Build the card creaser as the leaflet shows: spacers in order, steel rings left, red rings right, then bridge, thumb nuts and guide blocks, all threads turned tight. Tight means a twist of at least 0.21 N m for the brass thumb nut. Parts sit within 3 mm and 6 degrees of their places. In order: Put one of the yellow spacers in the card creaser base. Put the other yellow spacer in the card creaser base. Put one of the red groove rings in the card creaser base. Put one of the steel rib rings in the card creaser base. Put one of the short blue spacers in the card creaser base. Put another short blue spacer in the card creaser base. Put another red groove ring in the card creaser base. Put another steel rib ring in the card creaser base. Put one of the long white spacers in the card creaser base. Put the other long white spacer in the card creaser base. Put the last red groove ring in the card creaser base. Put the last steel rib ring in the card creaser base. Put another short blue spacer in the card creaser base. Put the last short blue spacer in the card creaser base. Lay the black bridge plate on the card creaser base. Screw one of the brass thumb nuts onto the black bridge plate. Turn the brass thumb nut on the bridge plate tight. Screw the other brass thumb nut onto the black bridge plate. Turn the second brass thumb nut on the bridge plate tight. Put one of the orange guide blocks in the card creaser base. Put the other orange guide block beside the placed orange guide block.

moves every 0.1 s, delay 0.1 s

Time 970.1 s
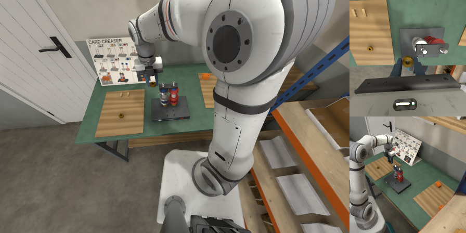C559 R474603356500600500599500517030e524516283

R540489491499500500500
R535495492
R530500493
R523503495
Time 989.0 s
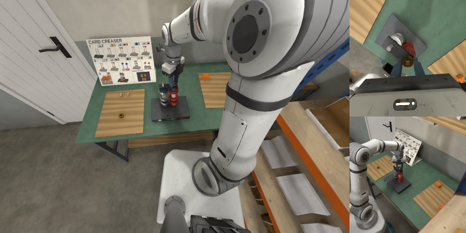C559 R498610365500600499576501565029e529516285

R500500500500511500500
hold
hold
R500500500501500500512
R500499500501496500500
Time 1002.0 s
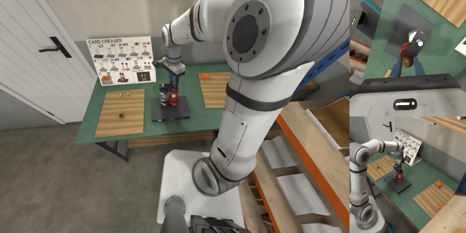C559 R498610365500600500437500578030e529516285

R500500500500520499500
R500500500500540499500
R500500500500547500500
R500499500500544500500
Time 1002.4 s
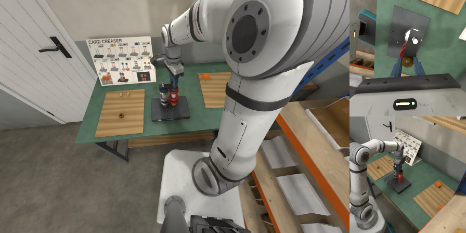C559 R498611365500600500462500592030e529516285

R500499500499528499500
R500500500499510499500
R500500500500502500500
hold
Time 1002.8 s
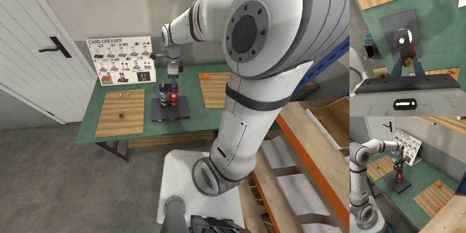C559 R498610365500600500503500600029e529516286

R500500500500500500512
hold
hold
hold
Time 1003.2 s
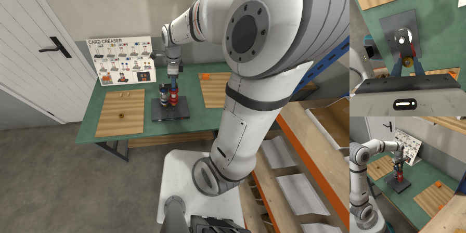C559 R498610365500600500503500600035e529516286

hold
hold
R500500500500497500500
R500500500500479500500
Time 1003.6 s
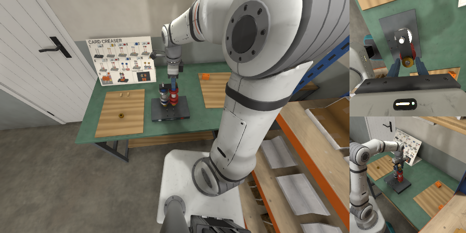C559 R498611365500600500502500600041e529516286

R500499500500459501500
R500499499500451501500
R500500499500450500500
R500500500500449500500
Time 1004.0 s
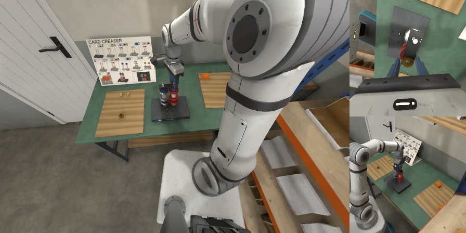C559 R498610365500600500439500579041e529516285

R500500500500449500500
R500500500500449500500
R500500500499449500500
R500500500499449500500
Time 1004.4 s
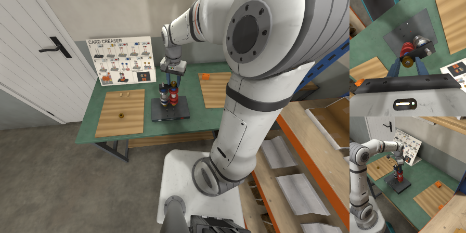C559 R498610365500600500403500523041e529516285

R500500500500450501500
R500499500500450501500
R501499500500449500500
R500500500500449500500
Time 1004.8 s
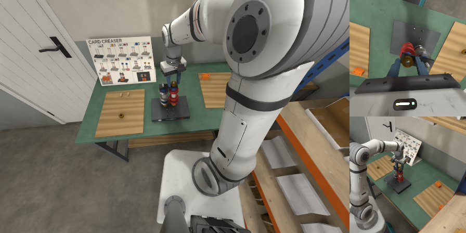C559 R498610365500600500419500441041e529516285

R500500500500449500500
R500500500500449500500
R500500500500450500500
R500500500500450500500
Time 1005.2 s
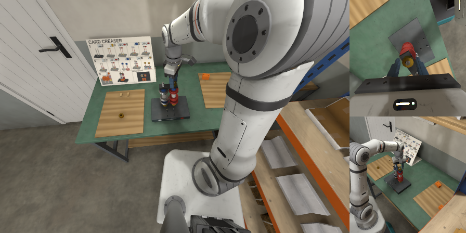C559 R498610365500600500474500403041e529516285

R500500500500449500500
R500500500499449501500
R500499500499453501500
R500494500500471500500
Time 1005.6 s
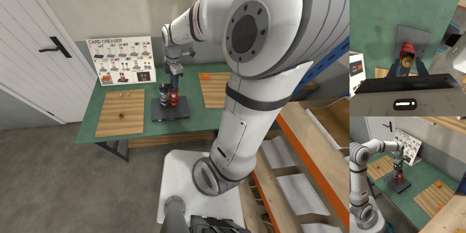C559 R498610365500600499555500416041e529516286

R500488499501490500500
R499478499500498500500
R498470499500499500500
R492471497500498500500
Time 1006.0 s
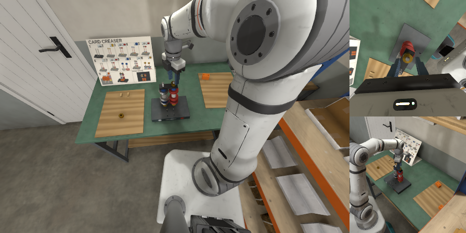C559 R498603365500600500563500422041e530515284

R487479494500496500504
R481492491500493500500
R475505489500491500500
R470516487500487500500
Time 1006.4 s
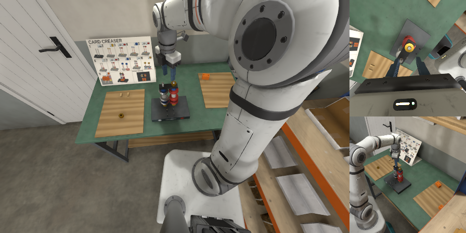C559 R491597362500600500569500428045e530515281

R466522485500484500500
R464525484499483500500
R463526484499482501500
R464528484500481501500
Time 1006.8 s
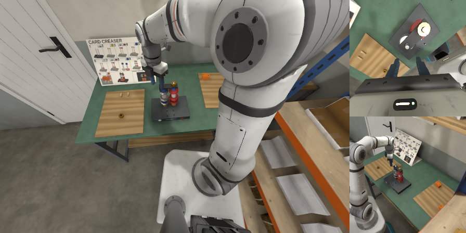C559 R474608354500600500586500449045e523516283

R464528483500482501500
R464527483500482500500
R465528484500482500500
R465528484500482501500
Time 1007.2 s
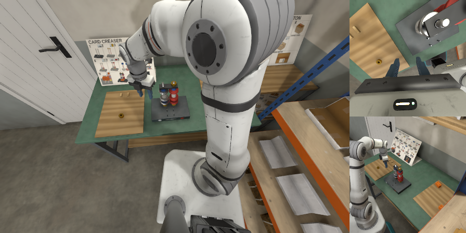C559 R460619348501600500596499472045e516518286

R465528484500482501500
R464528485500482501500
R464528485500482501500
R464527484500482501500
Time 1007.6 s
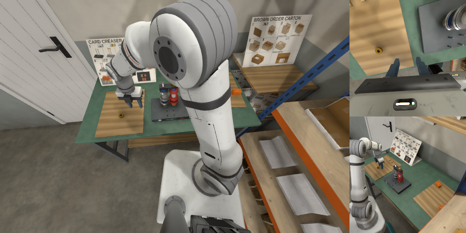C559 R442633340500600500600500502045e502524290

R465527484500482500500
R465528484500484500500
R466527485500488501500
R471522487500493501500
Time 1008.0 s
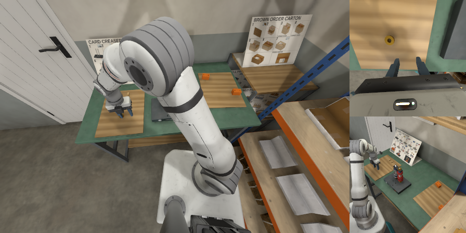C559 R427645333500600500597500526045e489532292

R477517489500497500500
R484511493
R491506496500500501500
R496502498
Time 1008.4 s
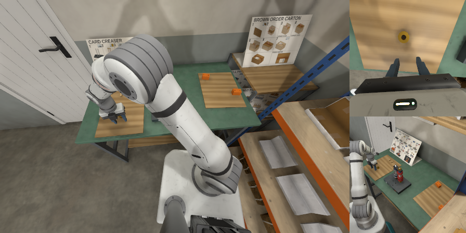C559 R419650330500600500596500529045e483536292

hold
R500500500
hold
hold
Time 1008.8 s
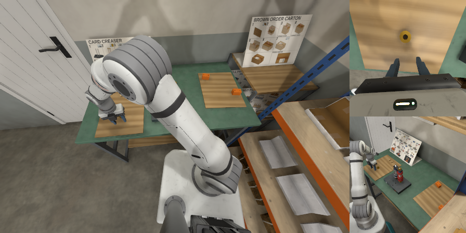C559 R419650330500600500596500529045e483536292

hold
R498500505
R497501511
R494503519
R492503525
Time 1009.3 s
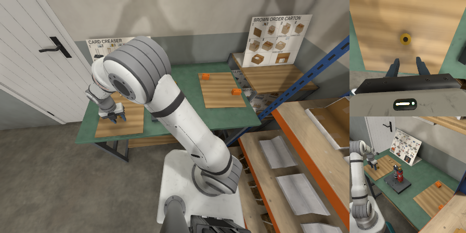C559 R418651333500600500596500529045e482538295

R492505526
R493507522
R496509514
R498511507
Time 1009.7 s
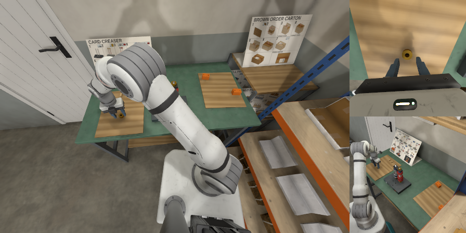C559 R415653342500600500596500529045e479543299

R499509503
R499507501500500500460
R500504500500500500460
R500502499500500500460
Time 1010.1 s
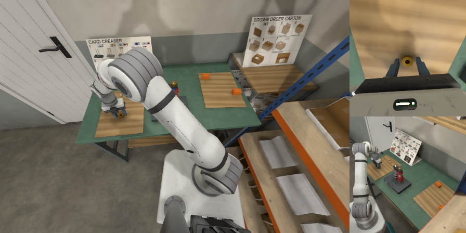C559 R414657345500600500596500529045e477546302

R500500499500500500460
R500500500500500500465
hold
hold
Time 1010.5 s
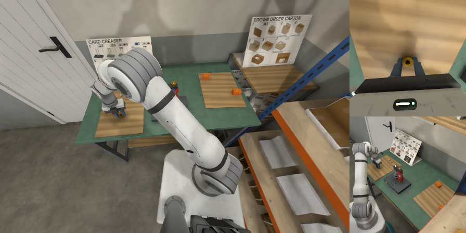C559 R414658345500600500596500529029e477546302

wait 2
R500495500
R501488500
R505478500
R511470501
R521464501
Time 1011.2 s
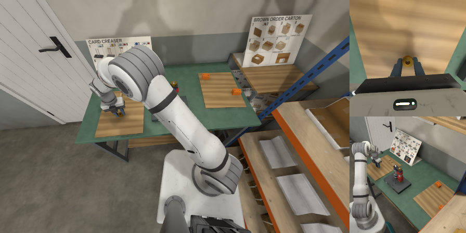C559 R415653345500600500596500529029e479543300

R529461501
R534459502
R536460503
R537461503
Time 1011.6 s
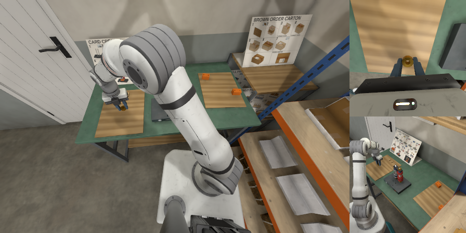C559 R429634345500600500596500529029e495529295

R538462502
R539463502
R539464503
R540464503
